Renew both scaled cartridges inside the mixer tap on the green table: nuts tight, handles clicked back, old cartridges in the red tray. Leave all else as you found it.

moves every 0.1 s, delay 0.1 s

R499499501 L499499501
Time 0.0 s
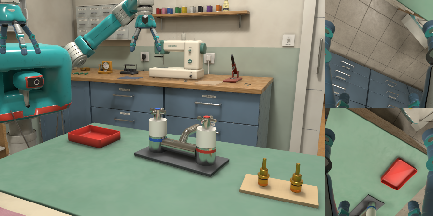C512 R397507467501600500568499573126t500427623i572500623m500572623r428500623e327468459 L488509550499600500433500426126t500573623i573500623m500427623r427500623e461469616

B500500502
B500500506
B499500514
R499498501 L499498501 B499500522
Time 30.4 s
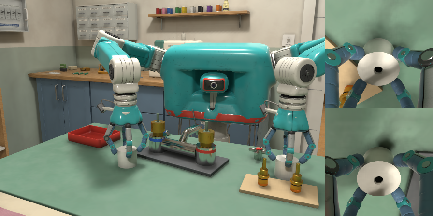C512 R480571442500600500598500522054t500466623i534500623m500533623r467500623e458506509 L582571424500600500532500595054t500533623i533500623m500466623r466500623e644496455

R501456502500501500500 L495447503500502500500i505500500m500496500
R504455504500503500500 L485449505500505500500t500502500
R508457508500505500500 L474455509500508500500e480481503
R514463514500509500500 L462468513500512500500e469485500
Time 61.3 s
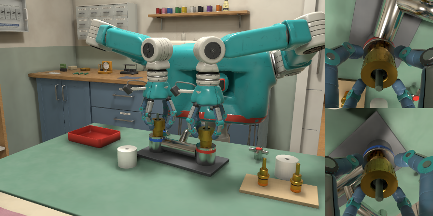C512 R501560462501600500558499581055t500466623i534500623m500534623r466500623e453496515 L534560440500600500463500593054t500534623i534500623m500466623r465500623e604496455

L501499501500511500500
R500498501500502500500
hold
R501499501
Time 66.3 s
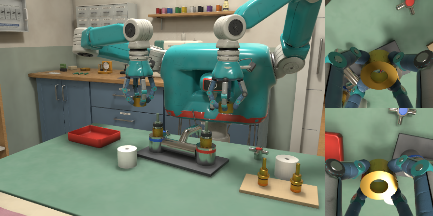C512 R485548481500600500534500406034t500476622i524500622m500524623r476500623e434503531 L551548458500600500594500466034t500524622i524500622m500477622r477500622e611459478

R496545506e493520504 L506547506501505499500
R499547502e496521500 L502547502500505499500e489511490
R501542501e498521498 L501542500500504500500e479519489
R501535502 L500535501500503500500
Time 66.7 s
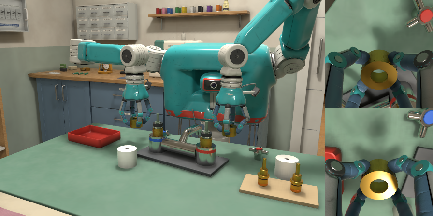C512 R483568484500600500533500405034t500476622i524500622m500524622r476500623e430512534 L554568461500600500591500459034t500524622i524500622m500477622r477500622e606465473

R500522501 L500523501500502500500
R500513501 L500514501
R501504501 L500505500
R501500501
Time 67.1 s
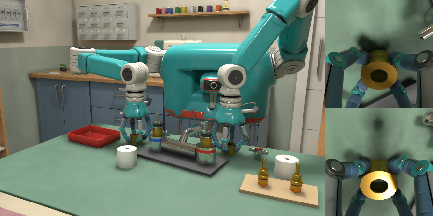C512 R482579484500600500533500406034t500476622i524500622m500524622r476500623e430518533 L554580461501600501590500456034t500524622i524500622m500477622r477500622e600470470

Li472501484r528501484
hold
Rt500515493i479500489m499477488r523500488 L501499501t500485493i478501489m500522489r522501489
Rt500505498i492500497m500492497r508500497 L501498501t500495498i492500497m500508497r508500497
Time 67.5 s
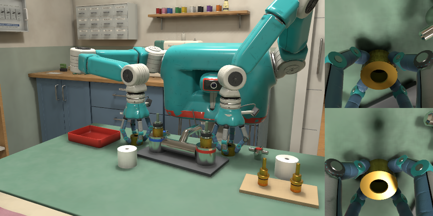C512 R483580484500600500533500406034t500476622i524500622m500524622r476500623e430519533 L554580461500600501590500456034t500524622i524500622m500477622r477500622e600471470

R500497501t500499500i501500500m500501500r499500500 L501497501t500501500i501500500m500499500r499500500
R500495501t500498500i502500500m500502500r498500500 L500496501t500502500i502500500m500498500r498500500
R500491501t500497500i503500500m500503500r498500500 L500492501t500503500i502500500m500497500r497500500
R500480501t500496500i503500500m500503500r497500500 L500479501t500504500i503500500m500497500r497500500
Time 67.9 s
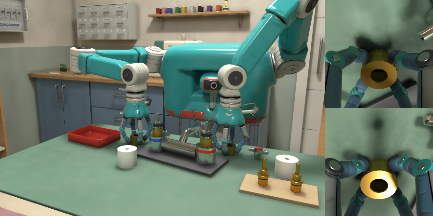C512 R483579484500600500533500406040t500474623i526500622m500527623r473500623e430518533 L554580461501600501590500456040t500527622i527500623m500474623r474500623e600470470

R500467500t500493500i507500500m500507500r493500500 L500467501t500507500i507500500m500493500r493500500
R501456500 L500456501t500505500
R501450500r495500500 L500450500t500503500m500495500r495500500
R503450497500501500500 L497449497t500501501
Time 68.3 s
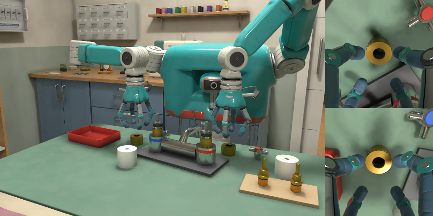C512 R483564484500600500533500406052t500467623i532500623m500533623r468500623e430512534 L554564461500600500590500456052t500533622i533500623m500468623r468500623e606464473

R506453493 L493452493
R513460485500502500500e517478485 L485460485
R520468476500502500500 L478469477
R526481469500503500500 L472481470
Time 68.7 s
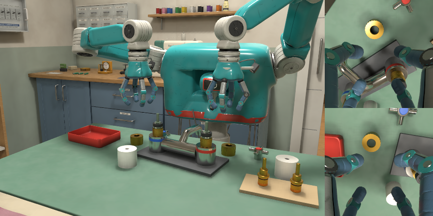C512 R487545479500600500530500405054t500466623i534500623m500534623r466500623e435502531 L549545456500600500590500456054t500534623i534500623m500466623r466500623e612459477

R528492467500503500500 L469492468
R524498473500503500500 L474498473
R518499481 L481500481
R513501487499502500500 L487502488
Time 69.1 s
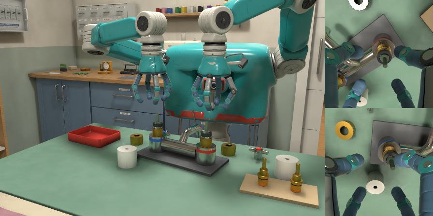C512 R497542466501600501527500404054t500466623i534500623m500534623r466500623e447500518 L537543443501600501590500456054t500534623i534500623m500466623r466500623e601467473

R510504490 L490504491
R505503494 L495503495
hold
hold
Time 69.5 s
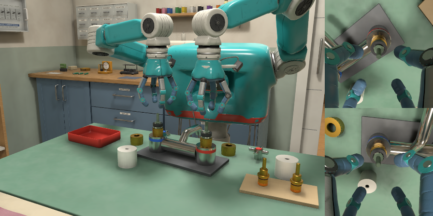C512 R501544462501600500525500403054t500466623i534500623m500534623r466500623e452501515 L534544440501600501590500456054t500534623i534500623m500466623r466500623e596471471

hold
R501512501t500503500i497500500m500496500r504500500 L501512500t500496500i497500500m500503500r504500500
R501526501t500504500i496500500r505500500 L501525501t500495500i496500500m500504500
R500531501m500496500r505500500 L500531501t500495500r504500500
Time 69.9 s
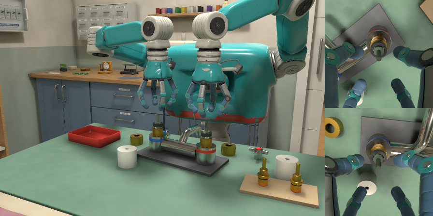C512 R501547462500600500525500403051t500468623i533500622m500532623r468500623e452502515 L534548440500600500590500456051t500532623i533500623m500467623r468500623e596472471

R500528501t500504501i496500501m500496500r505500500 L500529501t500495500i496500500m500504500r504500500
R501522502i496500501m500496500r505500500 L500522501t500495500i496500500m500504500r504500500
R501514502t500504500i496500500m500496500r505500500 L500513501t500495500i496500500m500504500r504500500
R501506501t500505500i495500500m500496500r505500500 L501506501t500495500i496500500m500504500r504500500
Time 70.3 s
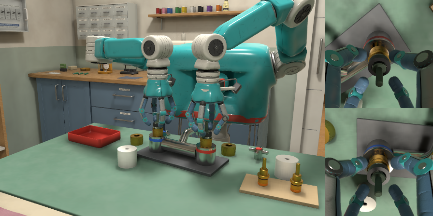C512 R501559462500600500525500403042t500472623i528500623m500528623r474500623e450508514 L534560440500600501590500456040t500525623i528500623m500472623r472500623e594477468

Rt500505500i495500500m500496500r505500500 L501501501t500495500i496500500m500504500r504500500
Rt500505500i495500500m500496500r505500500 Lt500495500i496500500m500504500r504500500
Rt500505500i495500500m500496500r505500500 Lt500495500i496500500m500504500r504500500
Rt500505500i495500500m500496500r505500500 Lt500495500i496500500m500504500r504500500
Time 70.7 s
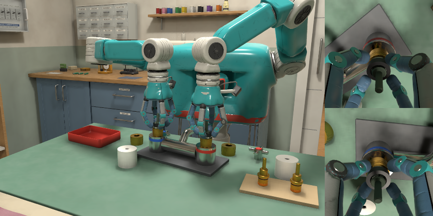C512 R501560462500600500525500403031t500478623i523500623m500523623r479500623e450509514 L534561440500600500590500456030t500519623i524500623m500477623r477500623e594477468

R500498501t500503500i495500500m500496500r500500499 Lt500500499i496500501m500504501r504500501
Rt500500499i494500499m500496500r500500499 Lt500501499i496500500m500499500r504500500
R500496501t500505498i494500497m500495498r508500497 Li495500500r500500499
R500485500t500511495i487500493m500488494r517500493 Lt500497499i496500498m500505498r505500498
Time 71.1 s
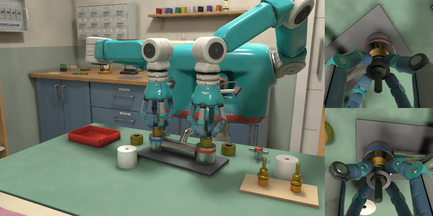C512 R501560462501600500525500403027t500480623i519500624m500520623r479500623e450509514 L534561440500600500590500456029t500520623i520500623m500478623r480500624e594477468

R500472500t500513494i484500492m500484492r520500491 L500496501t500491496i488500494m500515494r514500494
R498466501r518500492 L500484501t500488495i483500492m500518493r518500492
R493467501500501500500 L501472501i484500492
R484475501500502500500 L503466500
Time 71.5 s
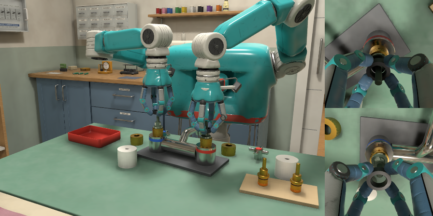C512 R500549462501600500525500403024t500482623i519500623m500519623r481500623e451505514 L534557440500600500590500456024t500518622i519500623m500480623r481500623e594476468

R473486501500503501500 L507467499
R464494501500504500500e483495515 L516476498
R458501501500505500500e480500517 L527485495
R459511501500506500500 L537494492
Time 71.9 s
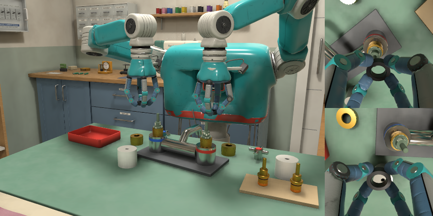C512 R487544462501600500520500402024t500482623i518500623m500519623r481500623e446501519 L539545439500600500590500456024t500518622i519500623m500480623r481500623e599471470

R465523501500507500500 L542500490
R476534501500506500500 L541512490
R486541501500505501500 L536523492
R494546501500505501500 L526534494e519515486
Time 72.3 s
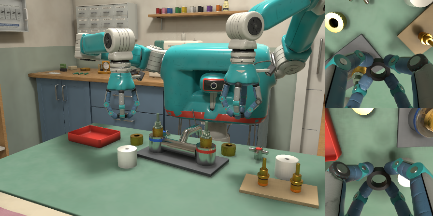C512 R474556462501600500511500401024t500482623i518500623m500519623r481500623e438506525 L556548434500600500590500456024t500518622i519500623m500480623r481500623e613468469

R499547501500505500500 L515541497e509519484
R500543501500504500500 L507546499
R500535501500503500500 L502546500
R501524501 L501542501
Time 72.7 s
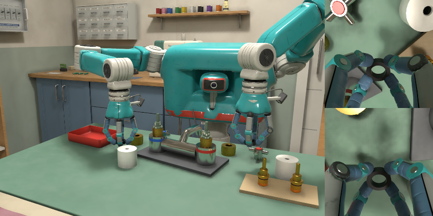C512 R472576462500600500504500400024t500482623i518500623m500519623r481500623e437516525 L562567433500600501590500456024t500517622i519500623m500480623r481500623e618475463

R501513500499501500500 L501535501
R501504501 L500524501
L500514501
Rt500513494i482499491m499483491r519499491 L500505500
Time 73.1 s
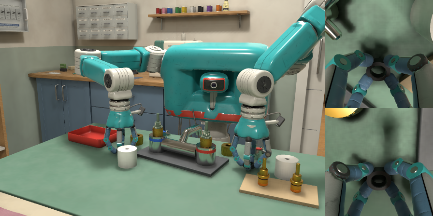C512 R473581462500600499503499400024t500482623i519500623m500519622r481500623e437520525 L562581433500600501590500456024t500517622i519500623m500480623r481500623e614483459

R500500501t500514493i480499490m499481490r521499489 L500500500i485500493m501517492
Rt500516492i478499488m499479488r523499488
Rm499479489
Rt500512494i483500491m499484492r518500491 Lt500492496i489500495m501513494r513500494
Rt500504499i494500498m500494498r506500498 Lt500497499i496500499m500504499r505500499
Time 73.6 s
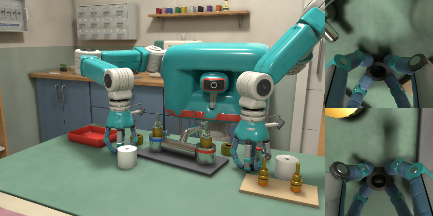C512 R472581462500600500503500400024t500482623i518500623m500519622r481500623e437520525 L562582433500600500590500456024t500518623i519500623m500480623r481500623e613484458

R500499501t500499500i501500500m500501500r499500500 L500497501t500501500i501500500m500499500r499500500
R500497501t500498500i502500500m500502500r498500500 L500495501t500502500i502500500m500498500r498500500
R500495501t500497500i503500500m500503500r497500500 L500491501t500503500i503500500m500497500r497500500
Rt500496500i504500500m500504500r496500500 L500481501t500504500i504500500m500496500r496500500
